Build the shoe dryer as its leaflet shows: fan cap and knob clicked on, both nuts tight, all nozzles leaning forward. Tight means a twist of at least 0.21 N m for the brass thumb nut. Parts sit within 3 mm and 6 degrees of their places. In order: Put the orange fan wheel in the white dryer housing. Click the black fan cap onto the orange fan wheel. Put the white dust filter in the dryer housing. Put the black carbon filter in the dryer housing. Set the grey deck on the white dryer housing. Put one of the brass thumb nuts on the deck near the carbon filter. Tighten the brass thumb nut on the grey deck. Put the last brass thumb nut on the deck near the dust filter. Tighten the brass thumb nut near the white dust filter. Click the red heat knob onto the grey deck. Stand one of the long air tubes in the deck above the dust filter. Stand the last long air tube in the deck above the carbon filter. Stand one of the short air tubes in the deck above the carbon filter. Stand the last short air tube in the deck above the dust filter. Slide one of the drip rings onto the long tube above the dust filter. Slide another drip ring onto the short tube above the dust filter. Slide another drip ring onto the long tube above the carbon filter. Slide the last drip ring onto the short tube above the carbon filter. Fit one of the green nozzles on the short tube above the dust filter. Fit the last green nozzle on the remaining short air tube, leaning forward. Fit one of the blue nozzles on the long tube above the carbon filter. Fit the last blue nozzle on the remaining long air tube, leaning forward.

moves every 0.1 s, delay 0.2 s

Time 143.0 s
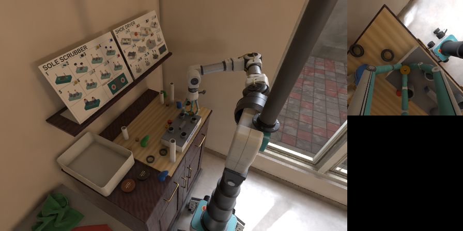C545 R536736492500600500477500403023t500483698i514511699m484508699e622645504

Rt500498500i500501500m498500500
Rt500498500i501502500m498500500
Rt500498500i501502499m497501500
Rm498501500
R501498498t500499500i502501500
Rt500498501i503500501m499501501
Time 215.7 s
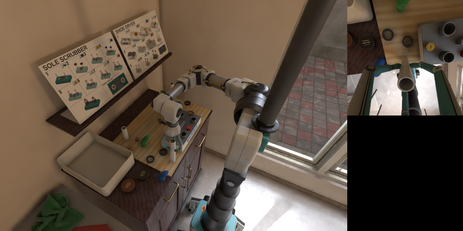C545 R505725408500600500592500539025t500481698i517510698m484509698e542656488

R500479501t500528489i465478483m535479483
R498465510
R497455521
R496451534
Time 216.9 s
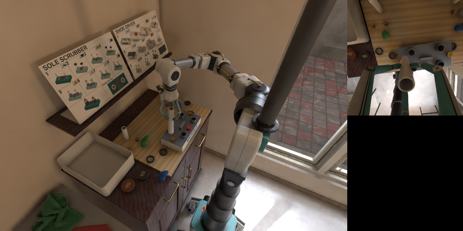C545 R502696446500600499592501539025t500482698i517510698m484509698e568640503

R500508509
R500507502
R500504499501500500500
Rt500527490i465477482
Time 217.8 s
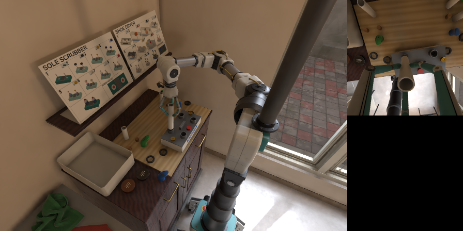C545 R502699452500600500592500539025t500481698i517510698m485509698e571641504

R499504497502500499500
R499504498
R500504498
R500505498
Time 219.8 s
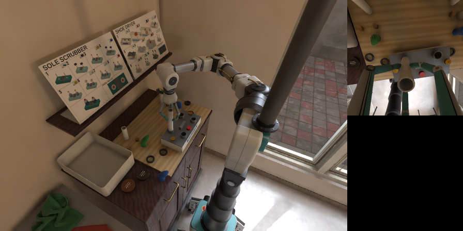C545 R501709452501600502592498539025t500482698i517510698m485509698e570645503

hold
Ri465476482
hold
Rt501526491i466477483m533480484
Rt500512496i483489494m516490494
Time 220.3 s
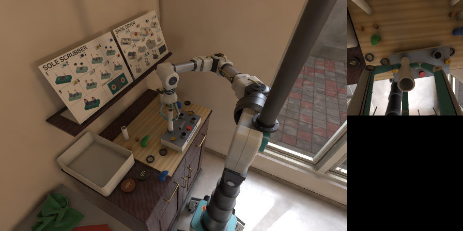C545 R501708452501600502592498539025t500481698i518510698m485509698e570645504

R501500498t500500499i500501500m500500501
Rt500499500i501501500m499500500
Rt500499500i501501500m499501500
R500500498t500498500i501500500m499501499
Rt500497500i502501500m498501500
Rt500493501i506503500m493504500
hold
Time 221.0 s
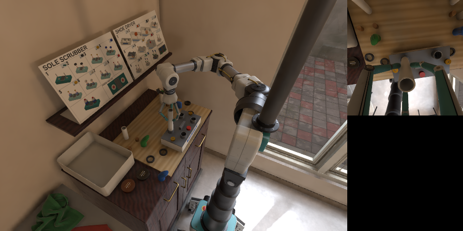C545 R501709452501600502592498539031t500478698i520512699m482511699e570645503

Rt500496501m495502501
R501493499t500498501i501501501
R501484499
R500471498m499500500
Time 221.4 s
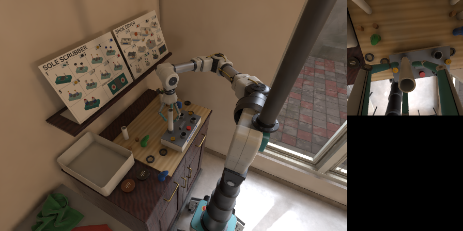C545 R501709452501600502592498539045t500472699i526515699m476515699e570645503

R500459498
R500451499t500499500i501500500m499501500
R501447502m499501500
R502458517500502499500
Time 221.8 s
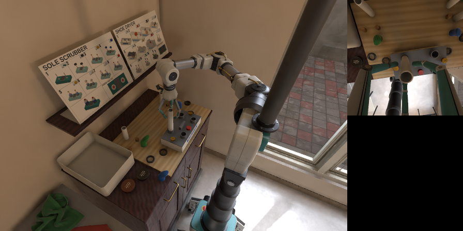C545 R501700452501600502592499539047t500470700i526515700m474515700e569642503

R502476538500505499500
R502494556500507500500
R502503565500507501500
R502507567500507501500
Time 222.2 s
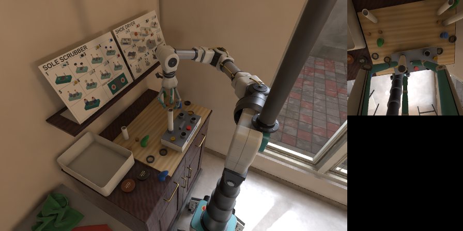C545 R501685461501600502593498536049t500470700i527515700m473515700e574636505

R502508566500507500500
R501509565500508500500
R501509565501508500500
R502509565501507501500
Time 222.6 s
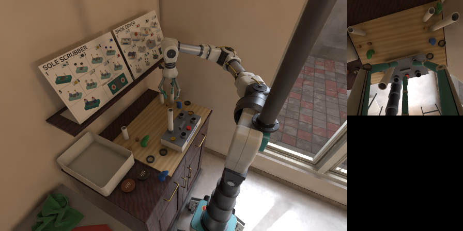C545 R502688485501600500596499527049t500470700i527515700m473515700e585638507

R502509565501507501500
R502509565501507501500
R502510565501508501500
R502510562501507501500
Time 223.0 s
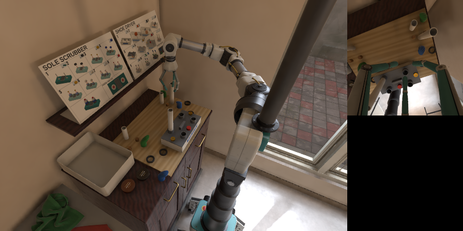C545 R502692510501600500598499518049t500470700i527515700m473515700e588639507

R502510558501507501500
R502510549501506500500e492490500
R501511538501505500500
R500510525
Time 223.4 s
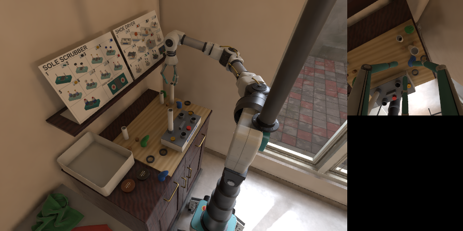C545 R502696533500600499600500509049t500470700i527515700m473515700e586638507

R501511513
R501509504
hold
hold
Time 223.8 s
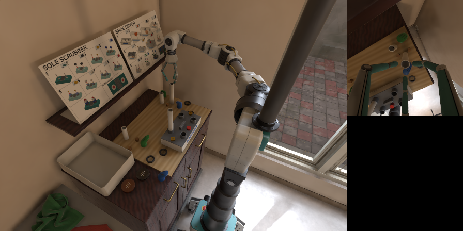C545 R502700542500600499600500506049t500470700i527515700m473515700e584637507

hold
hold
R500499499
R500506498
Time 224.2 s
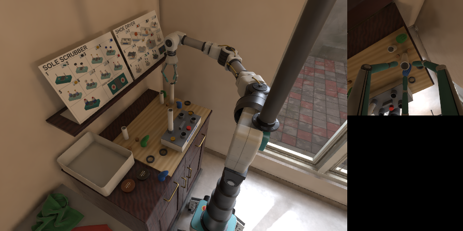C545 R502701542500600500600500506049t500470700i527515700m473515700e585637507

R499515498500501501500
R500525498
R500531498
R501534498
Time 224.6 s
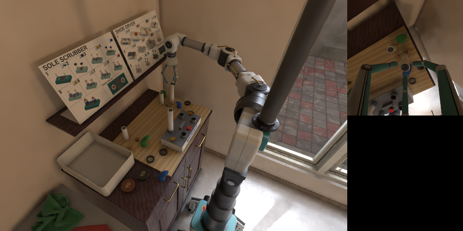C545 R502705542500600500600500505049t500470700i527515700m473515700e584638507

R500534498
R500529498
R500523498t500503500i497499500m503498500
R501516498t500509500i492496500m508496500
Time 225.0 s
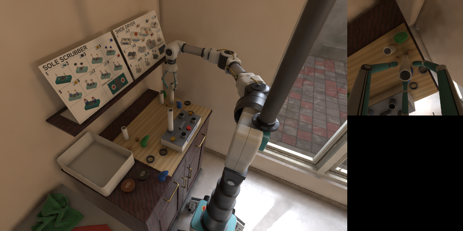C545 R502718542500600500600500505049t500470700i527515700m473515700e585643507

R501511498t500503500i498499500m502499500
Rt500509498i489493497m511494497
Rt500503500i497498500m502498500
R500499499t500504500i497498500m503498500
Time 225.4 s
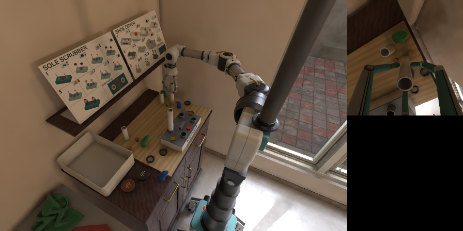C545 R502724542499600500600501505037t500475700i522513700m478513700e585646506

Rt500506499i492496498m508495498
Rt500517494i477487491m523487491
Rt500527489i465480483m535480483
Rt500527488i465480482m536479482
R501496498t500526490i466480483
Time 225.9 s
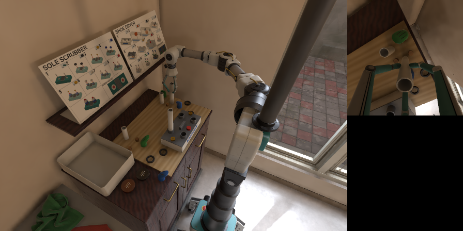C545 R502725542499600500600501505025t500482698i516510699m483511699e585646506

R501488497
R501478494t500525491
R500469481
R501463466
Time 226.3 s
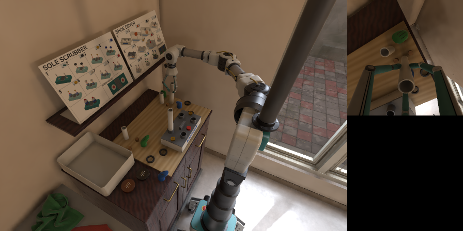C545 R502723542499600500600501505025t500482697i516510698m483511699e585646506

R501462451
R503464442
R509469438500500500500
R516473437
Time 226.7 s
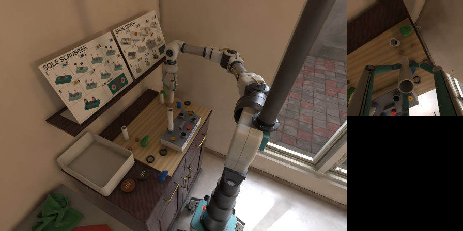C545 R502709527499600501600501505025t500482697i516510698m483511699e590641507

R524477437e524493501
R527478438e523493500
R528481441e521494500
R526484446e518496499
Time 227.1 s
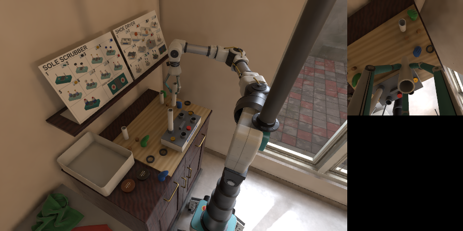C545 R509700505498600501600502505025t500482697i516510698m483511699e598639508

R523491454498499499500t500524491i465481483m535477482
R518496463
R512503477
R506506488
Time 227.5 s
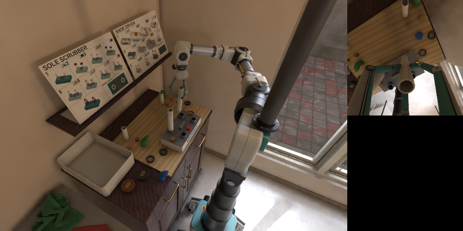C545 R517697489498600501600502506025t500482697i516510698m483511699e603637508

R502506495
hold
hold
R500499498
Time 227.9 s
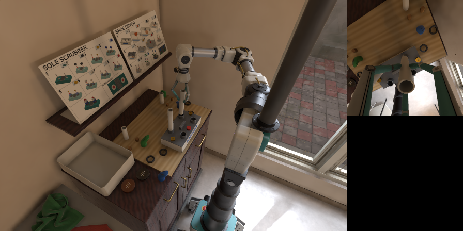C545 R519699485499600500600501506025t500482697i515510698m483510699e605638507

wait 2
R500500499500500499500t500524492i466480483m536478481
R499502499500500497500
R498503499500500496500
R498504499
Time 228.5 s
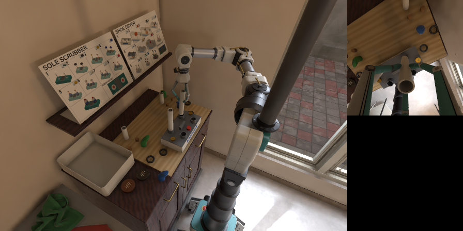C545 R519699485501600499600499506025t500482698i516510698m483510698e603638508

R499504499500500498500
R500504499
R500505498
R500505498
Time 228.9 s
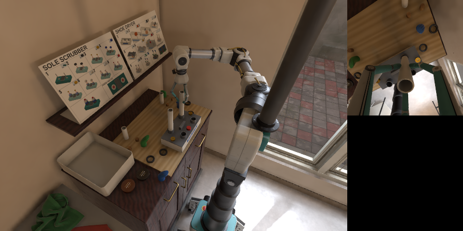C545 R519701486504600499600496506025t500482698i516510698m483510698e601639508

R501505498
R501505498
R501505498
R500505498
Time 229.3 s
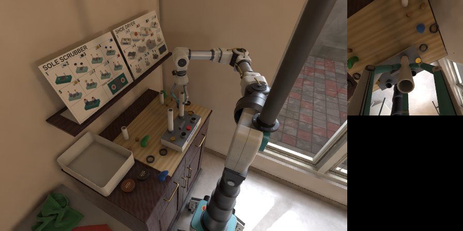C545 R519704486504600499600496506025t500482698i516510698m483510698e601640508

R500505499
R501505499
R501505498
R501505498
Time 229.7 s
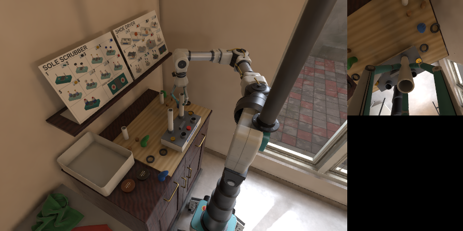C545 R518706486504600499600496506025t500482698i516510698m483510698e601640508

R500506498
R500506499
R500504499
R501499498
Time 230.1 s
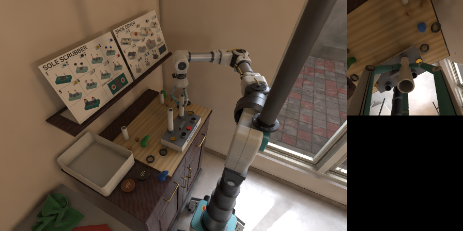C545 R518708486504600499600496506025t500482698i516510698m483510698e601641508

hold
R500499499
R500499499
hold
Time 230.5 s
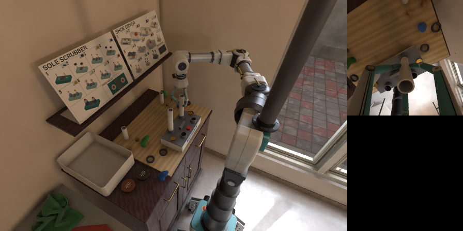C545 R519709486504600499600496506025t500482698i516510698m483510698e602641508

hold
Rt500523493i467482484m534479483
Rt500511497i483491494m517490494
R501500498t500500499i500500501m500500501
Rt500499500i501500500m499501500
Rt500499500i501501500m499501500
R500500499t500498500i501501499m499500499
Rt500497500i502501500m498501500
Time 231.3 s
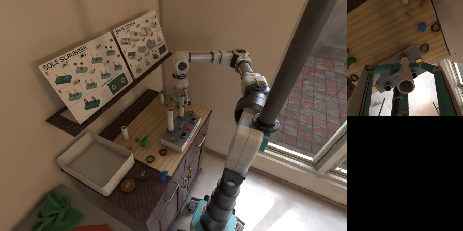C545 R519709486504600499600496506030t500479698i518511699m481512699e602641508

Rt500493501i507503500m494503500
Rt500494501
Rt500495501i505502501
Ri502501501
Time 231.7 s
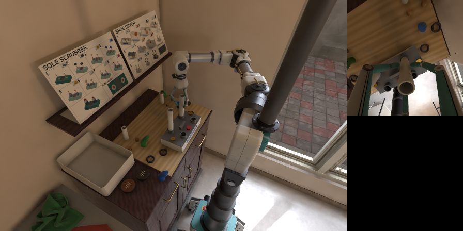C545 R519709486504600499600496506043t500473699i524514699m476515699e602641508

R500497498
R500489498
R500479498
R501465498
R501454498t500499501i501501500m499500501
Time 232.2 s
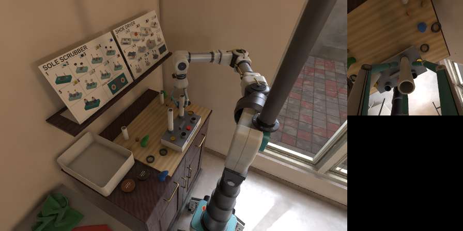C545 R518707486504600499600496506046t500471699i526515700m475515699e601640508

R500448499500501500500t500499501
R497450504500503500500t500499500m499500500
R488465521501511501500
R478483538501519502500
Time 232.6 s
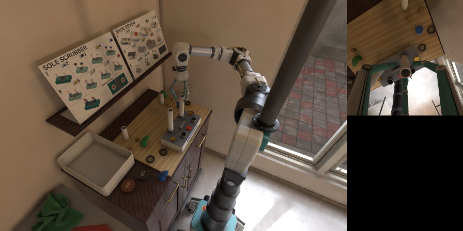C545 R518691486503600499600497505048t500470700i527515700m474515700e599636508

R473507548501525502500
R473525550502528503500
R475537548502528504500e494509500
R477541546503528505500e495508500
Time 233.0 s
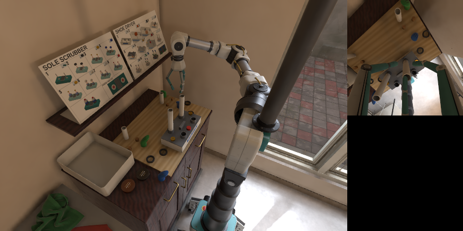C545 R510687500501600499598499481049t500469700i527516700m473515699e595636508

R477542546503528505500
R477544545502528505500
R477545544502527506500
R478545543502526507500
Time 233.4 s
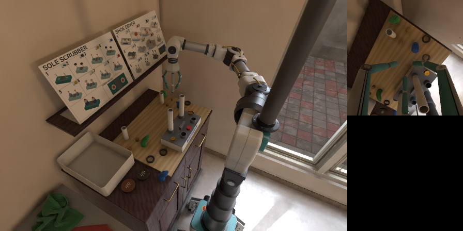C545 R501702517497600501586503448049t500469700i527516700m473515699e591640507

R475537541502524506500
R471527539501520504500
R469517532500515502500
R473512525500510500500
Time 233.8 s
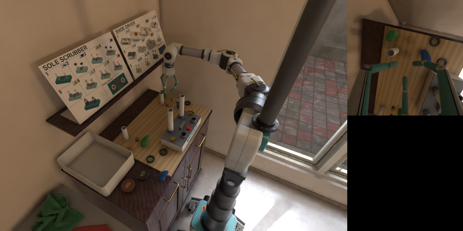C545 R493716532492600503567508426049t500469700i527516700m473515699e586644507

R482510515501506500500
R490508507501503500500
R497505502
hold
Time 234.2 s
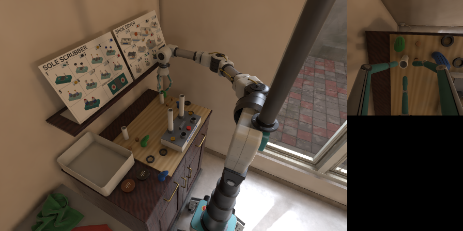C545 R483723543492600504555508417049t500469700i527516700m473515699e571647503

hold
hold
R500505498501500501500
R500513499
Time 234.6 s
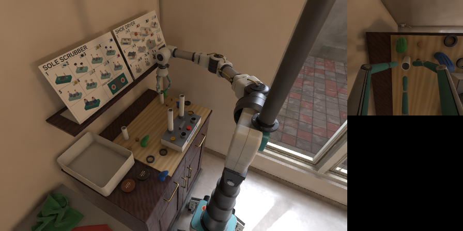C545 R482724543492600504554508417049t500469700i527516700m473515699e570647503

R500521499
R500524499
R500522498
R500518498t500503500i497498500m502499500
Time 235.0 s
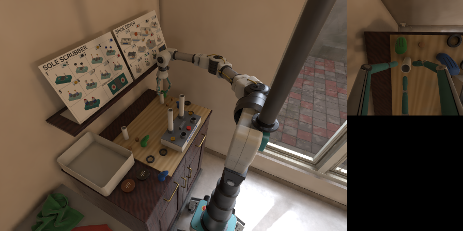C545 R482729543491599505554509417049t500469700i527516700m473515699e570649503

R500513497t500509500i492495500m507496500
R501509498t500512500i490494500m510494500
Rt500505499i494497499m506497499
Rt500514495i482490493m517490494
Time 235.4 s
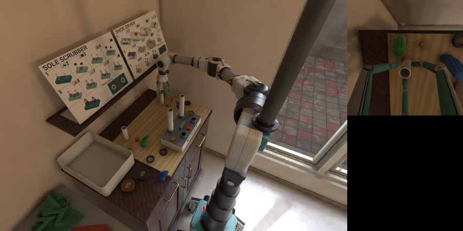C545 R482736543491599505554509417036t500476700i521512700m478513699e570652502

Rt500524491i470483486m529483487
Rt500529489i464479483m536479483
hold
Rm536478483
